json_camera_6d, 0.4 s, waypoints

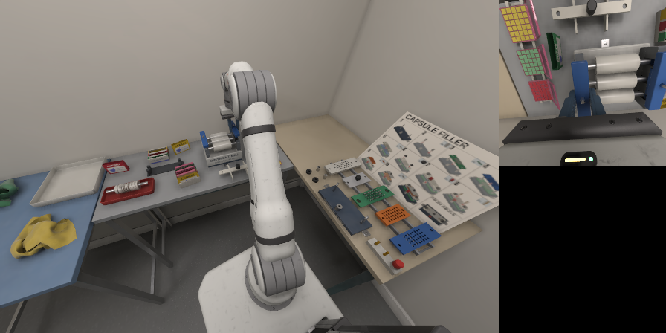R -80 -194 845, 0 68 73, -94 24 -23, 24. Camera 634, 0 -69 -72
{"arm": {"position": [-0.080, -0.194, 0.845], "rotation": [0.333, 0.690, -0.642, -0.943, 0.241, -0.229], "gripper": 0.024}}

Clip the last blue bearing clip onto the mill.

{"arm": {"position": [-0.080, -0.182, 0.856], "rotation": [0.333, 0.690, -0.642, -0.943, 0.241, -0.229], "gripper": 0.001}}
